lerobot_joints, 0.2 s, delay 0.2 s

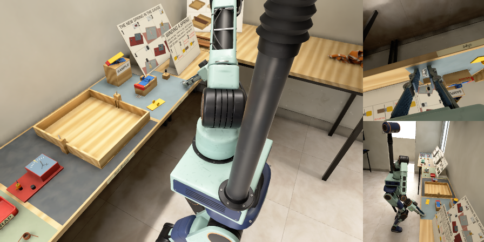R joints 65 53 -11 100 86 50 38, 374 -478 24, 71 -1 -70, 2 100 0, 26. Torso joints 350. Base. Camera -118 492 732, 36 -65 -67, -87 -48 0
{"j1.pos": 64.6, "j2.pos": 53.1, "j3.pos": -10.8, "j4.pos": 100.5, "j5.pos": 85.9, "j6.pos": 50.2, "j7.pos": 37.8, "grip.pos": 19, "t1.pos": 349.6, "forward.pos": 0.0, "left.pos": 0.0, "turn_left.pos": 0.0}

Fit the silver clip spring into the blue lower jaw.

{"j1.pos": 64.2, "j2.pos": 52.5, "j3.pos": -10.8, "j4.pos": 101.2, "j5.pos": 86.4, "j6.pos": 49.5, "j7.pos": 37.8, "grip.pos": 19, "t1.pos": 349.4, "forward.pos": 0.0, "left.pos": 0.0, "turn_left.pos": 0.0}
